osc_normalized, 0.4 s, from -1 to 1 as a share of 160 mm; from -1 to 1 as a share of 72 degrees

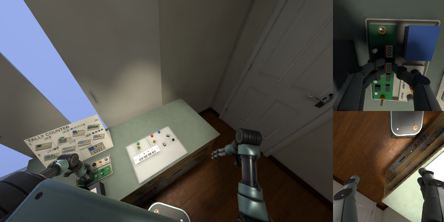R 452 -259 1014, 0 0 -100, 0 100 0, 126, tips 0 -75 146, 12 74 147, -12 74 147. L 215 577 820, -3 -3 -100, 77 64 -4, 11, tips 0 14 144, 12 -15 146, -12 -14 146. Base. Head 14 46. Camera 130 19 1665, 68 16 -72, 23 -97 0

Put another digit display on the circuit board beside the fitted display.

[0.001, 0.002, 0.000, 0.000, 0.000, 0.000, -1.00, 0.000, 0.000, 0.000, 0.000, 0.000, 0.000, 0.000, 0.000, 0.000, 0.006, 0.010, 0.020, 0.000, 0.000, 0.000, 0.76, 0.000, 0.185, 0.095, 0.000, -0.153, 0.065, 0.000, -0.161, 0.073, 0.000, 0.000, 0.000, 0.000, 0.000]
